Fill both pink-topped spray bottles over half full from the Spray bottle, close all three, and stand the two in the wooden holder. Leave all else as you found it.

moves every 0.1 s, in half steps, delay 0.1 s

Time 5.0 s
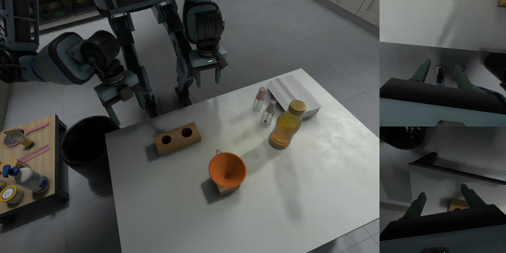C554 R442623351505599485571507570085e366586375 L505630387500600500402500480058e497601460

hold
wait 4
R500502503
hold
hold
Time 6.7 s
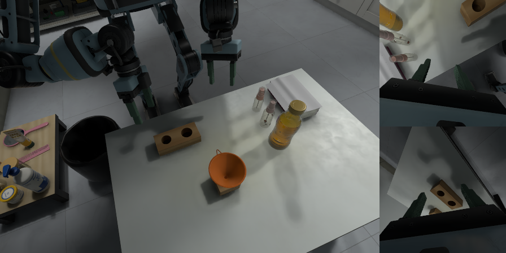C554 R460616346515591461506538592085e377581361 L519614369505592461420527553058e531602455

R564490491461428521500e541474459 L556446440509592464500
R565492497459430524500e543472460 L555450441517592465500
R564496501458430526500 L555452444523594467500
R566498505457432527500 L554452446526594472500
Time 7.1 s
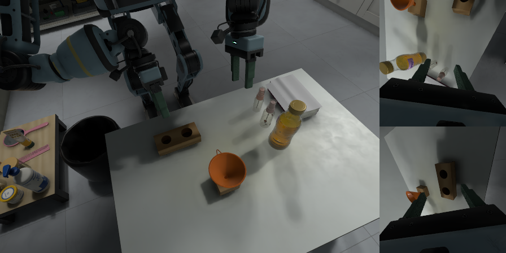C554 R474614345526579445453560565085e386575353 L531603356504594466482535592058e555590434

R564502508455436529500 L551456446529592479500e578408411
R563504513454440531500 L552458449529592485500e566404420
R564508518451440531500 L552458449527594488500e564388428
R565510524450440532500 L550458448523596493500e564368436
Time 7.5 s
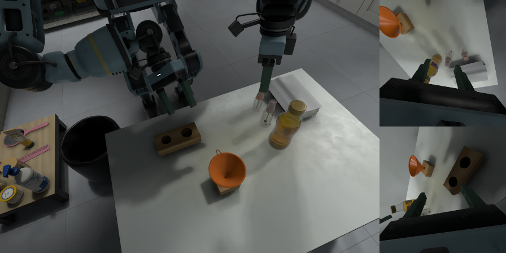C554 R488614347539565435420559511085e399571349 L543593345501599486551512585058e570569416

R565514530447442533500 L552460444520596497500e554362446
R566516532446446532500 L551464446514592498500e534374453
R562520537446448532500 L541470456507574500500e511416466
R558522539446452532500 L530478467502552501500e499458479
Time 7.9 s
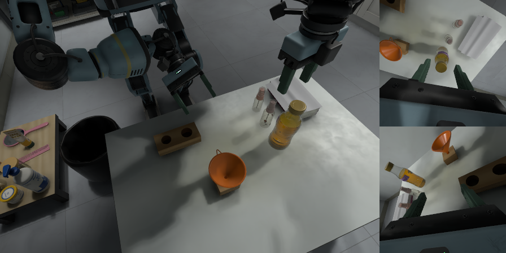C554 R502618354554548431416531456085e415567348 L554585334500600499594500534058e577543405

R547518534456462525500 L513490482500528500500
R532514524469474517500 L505498494500510500500
R516508512484486508500
R506502505
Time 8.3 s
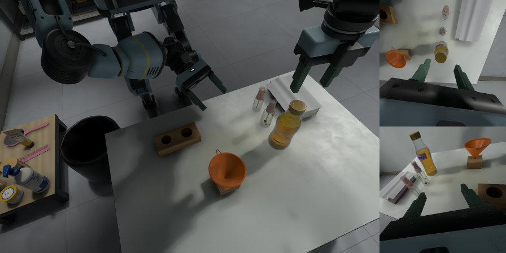C554 R511621360564537433428500431085e424566351 L557583330500600500599500516058e577541404

R500500500500500500500
hold
hold
hold
L498516499
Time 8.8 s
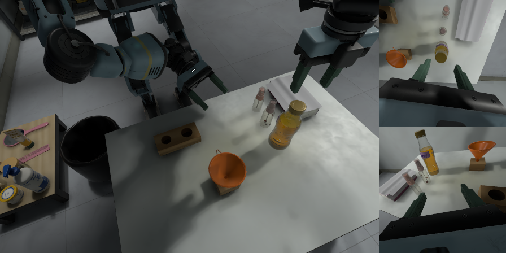C554 R511621360565537433429499430085e424566351 L557583330500600500599500516058e577541404

L495536496
L494556495
L494564495
L497556498
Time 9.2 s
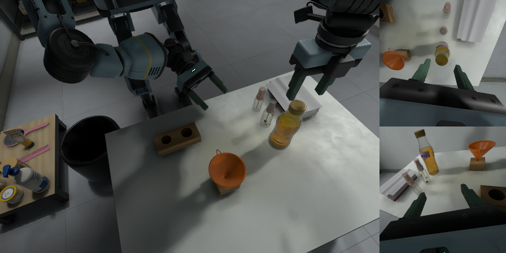C554 R511621360565537433428500430085e424566351 L556592330500600500599500516058e575546404

L500540500
L500520500
hold
hold
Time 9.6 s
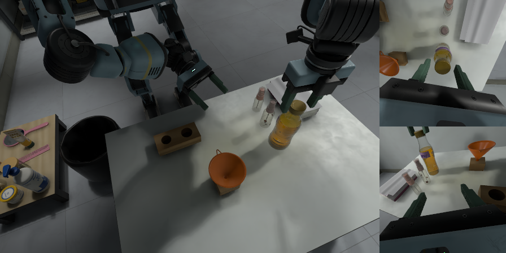C554 R511621360565537433428500430085e424566351 L556599329500600500599500516058e574548404

hold
L500500500500500500474
hold
hold
hold
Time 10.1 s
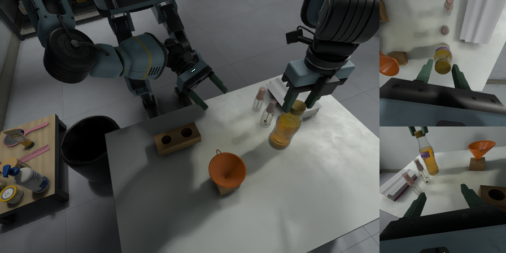C554 R511621360565537433428500430085e424566351 L556599329500600500599500516038e574548404

hold
hold
L500490500500502500493
L498470499500504500504
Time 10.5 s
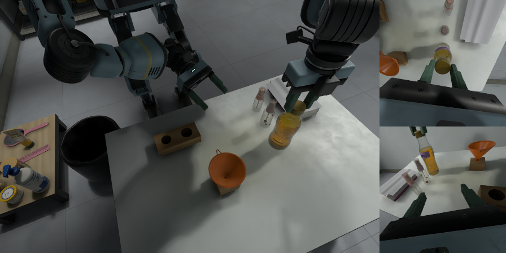C554 R511621360565537433428500430085e424566351 L556599329500600500599500516037e574548404

L478454503498514499500
L446448512498530499500
L421460525500538500500
L410478542503542500500e502488497
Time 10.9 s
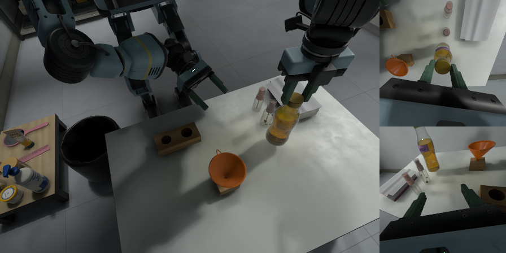C554 R511621360565537433428500430085e424566351 L548590331500600499600500500037e574546403

L409496557503542500500e508486503
L415504566502542501500e505498506
L421514568502542501500e501514508
L429524567502540501500e500520507
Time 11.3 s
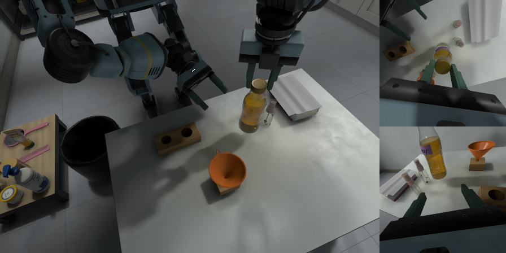C554 R511621360565537433428500430085e424566351 L529590343501600500595499469037e575546404

L447530553500532500500
L470532533500522500500
L486528515502512501500
L495522504
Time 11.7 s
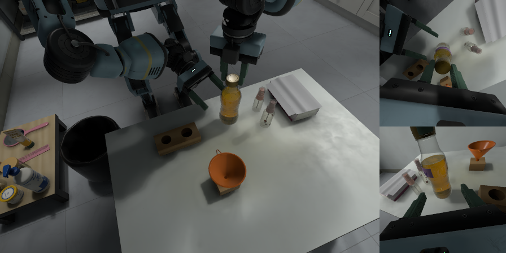C554 R511621360565537433428500430085e424566351 L519597353501600500586499449037e575549405

L500514500
L500506500
hold
hold
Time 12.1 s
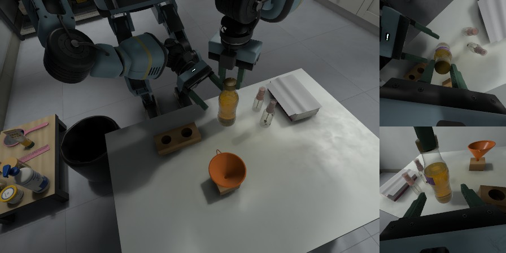C554 R511621360565537433428500430085e424566351 L518599353501600500586500449037e574550405

R513508492500500500493
R529516482
R541522469502500501500e524496508
R545524461e526494509
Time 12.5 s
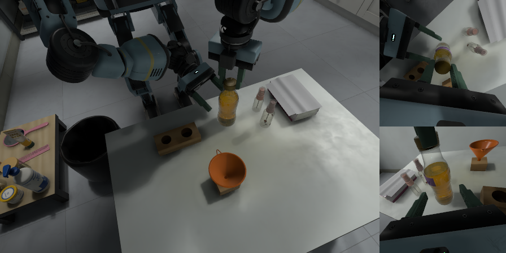C554 R515624358565537433428500430078e427566352 L518599353501600500586500449037e574550405

R538520463
R527516475
R512508487
hold
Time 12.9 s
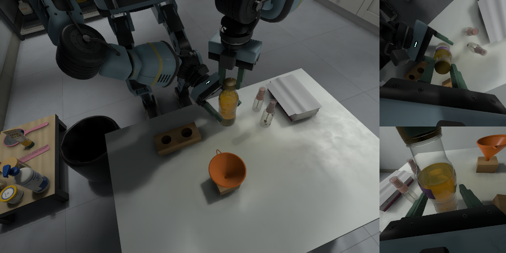C554 R523628351564538433428500430078e431567354 L518599353501600500586500449037e574550405

hold
R500500500500500500468
hold
R500500500
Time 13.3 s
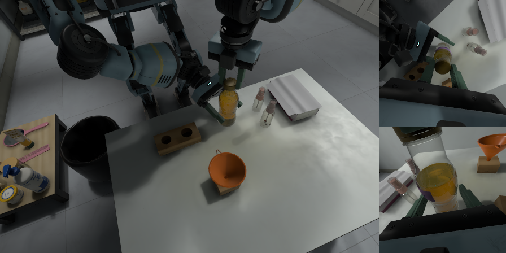C554 R523628351564538434428500430062e431566354 L518599353501600500586500449037e574550405

hold
L500500500497492500500
L498500499497454500500
L500500497497412500500
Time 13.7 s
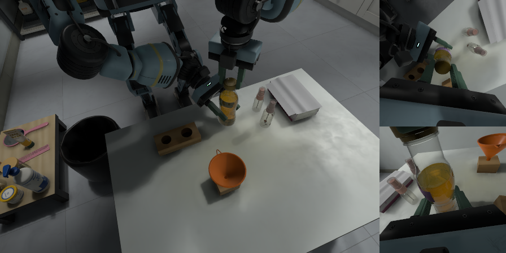C554 R523628351565538434429500430051e430566354 L518599353500600500589500454037e574551406

R500498500500500500493 L500500497498390499500
R500498500500500500504 L500500497498386499500
L498500499498388499500
L498500499498390499500
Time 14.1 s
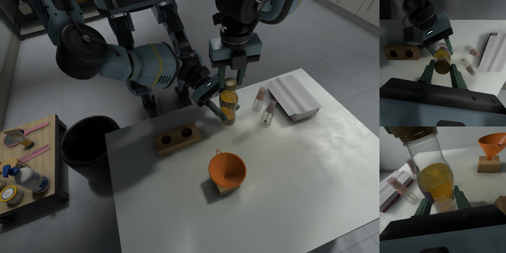C554 R523628350565538434429501430049e430566354 L518599353500600500595500531037e572556407

L498500499498390499500
L500500497498388499500
L501500498498388499500
L501500498500390500500
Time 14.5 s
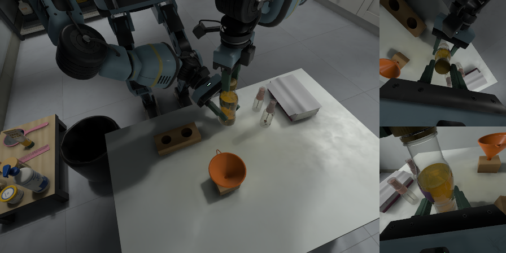C554 R523628350565538434429501430049e430566354 L518599353500600500550500587037e570560408

L500500500501390498500
L498500499501390498500
L498500499498390499500e482524504
L500500500500388500500
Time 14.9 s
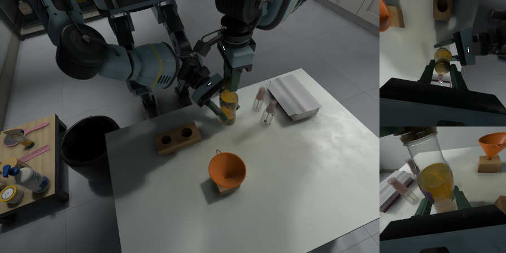C554 R523628351565538435429501430049e430566353 L518599353500600499460501592037e565568409

L501500498500388500500
L501500498500390500500
L500500500500390500500e486514502
L500500500500390500500e499502502
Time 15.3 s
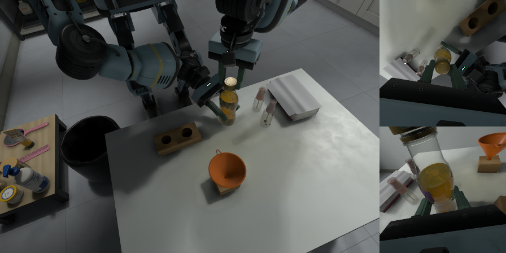C554 R523628351565538434429501430049e430566353 L518599353500600499405500532037e561573411

L500500500500390500500e502498501
L500500500500390500500e502500501
L499500502500390500500e502500501
L499500502500388500500e502500501
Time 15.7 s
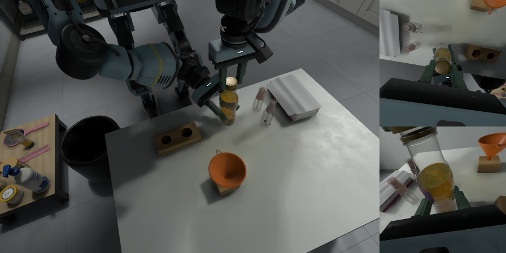C554 R523628351565538434429500430049e430566354 L519599353501600499413500452037e561573410

L500500500499388502500e502500501
L500500500499390502500e503500502
L499500502499390502500e502500501
L499500502500396500500e502500501
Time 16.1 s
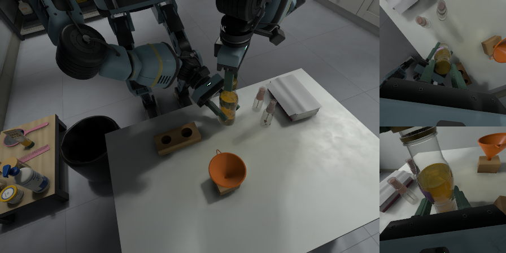C554 R523628351565538434429500430049e430566354 L519598353500600499477500403037e561573411

L500496500500436500500
L500492500500478500500e504494498
Le505492496
hold
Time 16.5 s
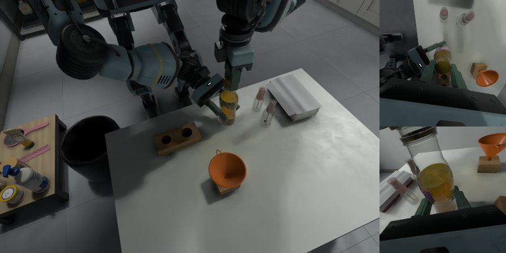C554 R523628351565538434429501430049e430566354 L519598353500600500516500401037e562572410

hold
hold
hold
hold
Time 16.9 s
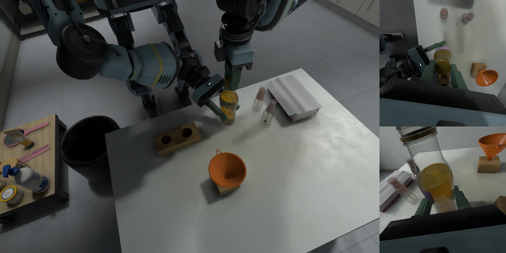C554 R523628351565538434429500430049e430566354 L519597353500600500516500401037e562572410

hold
hold
R500498500500500500531
hold
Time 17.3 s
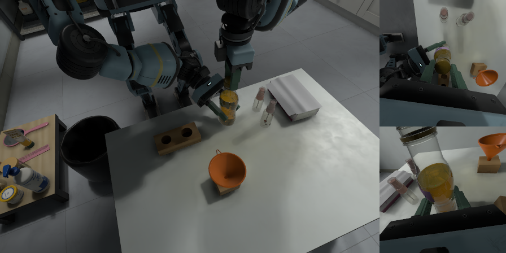C554 R523628351565538434429500430049e430566354 L519598353500600500516500401037e562572410

hold
hold
hold
hold
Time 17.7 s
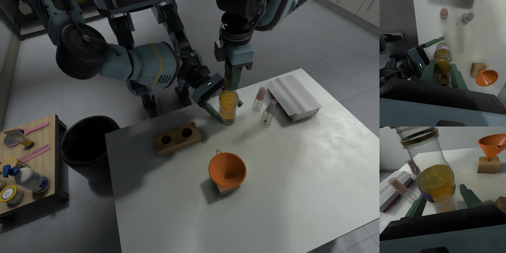C554 R523627351565538434429500430080e430566353 L519598353500600500516500401037e562572410

R494496508 L500492497500502500500
R481488521 L503476492500508500500e510478487
R467482530498502499500 L511472473500530500500e526448472
R457478537 L522484444500560500500e537414461
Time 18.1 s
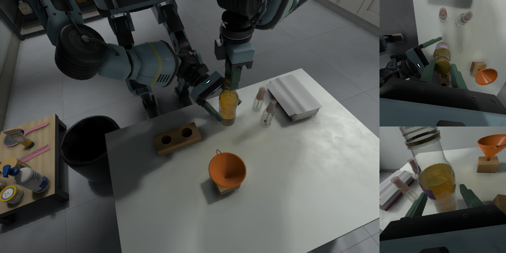C554 R520626354565538434429500430080e428566352 L519594352500600499510499401037e565566407

R440480530497504498500 L531504423502576501500e534402458
R417486507494508495500 L536520417500582503500e513424462
R401496488492510494500 L535538421499584502500e492462471
R397502470492510494500e414514485 L533554427499586502500e478486473
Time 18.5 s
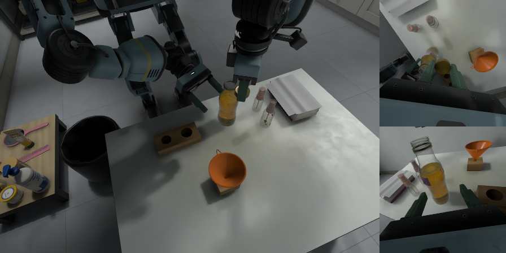C554 R505622358563534430426500433080e418567349 L526596336500600500455500411037e567551399

R397508460492510494500e394522495 L530570437497588500500e473500477
R397512457492510494500e388522502 L524584453497590500500e471512483
R399510458490510493500e387518510 L517592471499590502500e470520487
R399510458490510493500e399508511 L511600488500588500500e474526495
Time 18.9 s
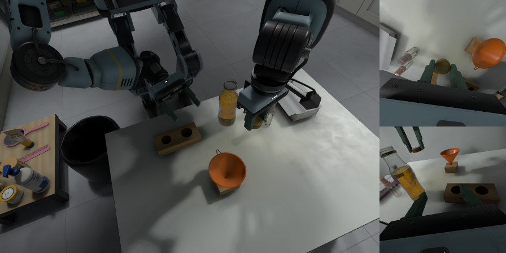C554 R482624349559527424421500439080e394571349 L532612323500600500409500458037e561552394

R409508464492508494500e418498508 L506600502498586499500
R432506474495506496500e435500513 L499594514497584500500
R458504486497504498500e454504515 L497578518499570502500
R482500494e478504509 L499556512500546500500
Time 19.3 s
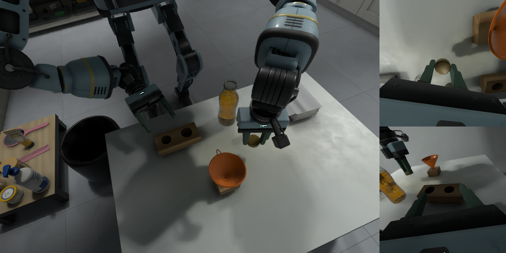C554 R465625342556521420418500443080e379571351 L533633324500600499402500519037e558558395

L498536506500524500500
L499524502500510500500
L500516500
hold
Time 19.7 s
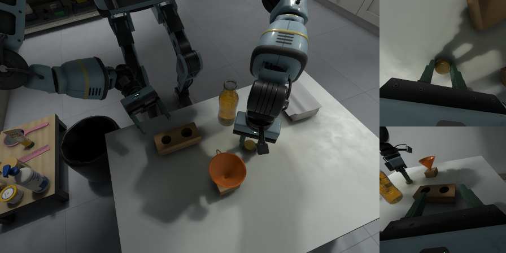C554 R464625341556521420418500443080e379572351 L533640325500600499406500535037e555561395

L499504502
hold
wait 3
R500502497
hold
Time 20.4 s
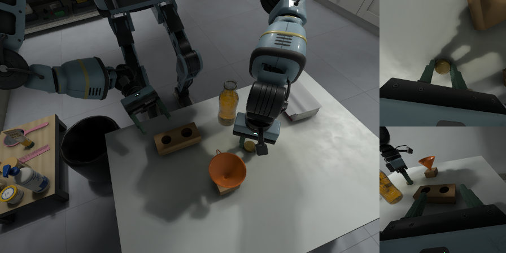C554 R464625341556521420418500443080e379572351 L533640325500600499406501535037e556561395

hold
R500500500
hold
L500500500500500500500
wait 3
L500500500500500500517
hold
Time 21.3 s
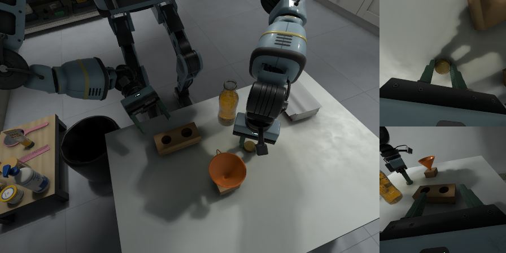C554 R464626341556521419418500443080e379572351 L533640325500600499406501535044e556561395

hold
hold
hold
L500488500
L500470503502504501500
